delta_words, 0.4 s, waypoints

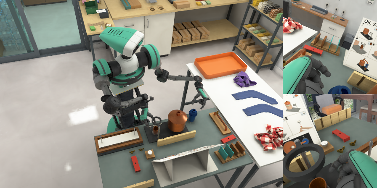R 90 1376 1047, 61 71 -36, -52 2 -85, 39, tips 15 9 125, 14 81 126, 7 44 66, -10 41 59, -22 40 53. L 447 1316 1195, -51 58 -64, -78 0 63, 40, tips 15 -9 125, 15 -85 126, 6 -43 74, -10 -40 66, -22 -39 60. Base. Camera 1466, 0 71 71, 100 -1 0

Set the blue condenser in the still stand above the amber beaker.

R left 26 up 70 away 8 ccw 8 open 4t500498500i500505500m500499507r500499505l500499504 L right 0 tipaway 0 open 1t500500500i500500500m500500500r500500500l500500500 B500500500
